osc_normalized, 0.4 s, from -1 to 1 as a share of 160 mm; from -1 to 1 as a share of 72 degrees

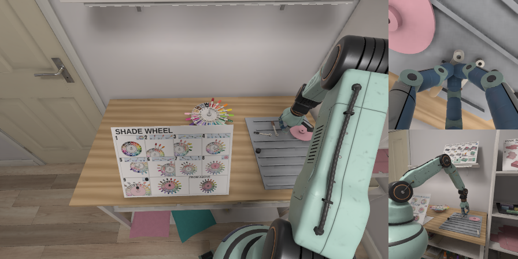R 426 -419 50, 15 -13 -98, 26 96 -9, 0, tips 0 -7 146, 5 4 147, -5 5 146. Base. Camera 41 185 741, 59 -20 -78, -33 -95 0

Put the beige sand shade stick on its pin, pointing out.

[0.195, 0.172, 0.143, -0.005, 0.008, 0.047, 0.50, 0.000, 0.000, 0.000, 0.000, 0.000, 0.000, 0.000, 0.000, 0.000, 0.000, 0.000, 0.000]
